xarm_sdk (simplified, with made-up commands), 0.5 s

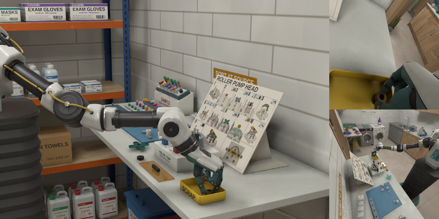R 515 -673 31, 0 0 -100, 87 -49 0, 6, tips 15 33 124, 15 63 125, 7 45 63, -10 43 55, -22 42 51. Base. Camera -99 -1666 554, 42 88 -24, 90 -43 0
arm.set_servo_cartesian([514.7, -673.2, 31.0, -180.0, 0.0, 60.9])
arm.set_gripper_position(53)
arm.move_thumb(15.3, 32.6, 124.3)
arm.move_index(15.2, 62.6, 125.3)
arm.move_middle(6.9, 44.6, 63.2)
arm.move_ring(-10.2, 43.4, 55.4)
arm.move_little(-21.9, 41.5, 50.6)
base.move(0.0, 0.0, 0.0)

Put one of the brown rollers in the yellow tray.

arm.set_servo_cartesian([515.1, -673.3, 30.5, -179.9, 0.0, 60.9])
arm.set_gripper_position(124)
arm.move_thumb(15.1, 26.2, 124.4)
arm.move_index(15.1, 68.4, 125.4)
arm.move_ring(-10.4, 42.8, 55.6)
arm.move_little(-21.4, 41.5, 50.6)
base.move(-0.2, 0.0, 0.0)
